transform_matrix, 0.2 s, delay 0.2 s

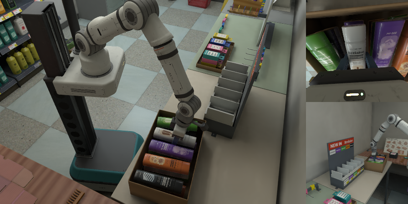R 485 -310 92, -17 4 -99, -21 -98 0, 49. Base. Camera 456 -936 937, -8 70 -71, 99 11 -1
matrix: 0.963 -0.213 -0.165 0.485 -0.209 -0.977 0.038 -0.310 -0.169 -0.002 -0.986 0.092; gripper: 0.049
base: 0.000 0.000 0.000

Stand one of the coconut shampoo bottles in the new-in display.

matrix: 0.963 -0.212 -0.164 0.487 -0.209 -0.977 0.037 -0.309 -0.168 -0.002 -0.986 0.108; gripper: 0.043
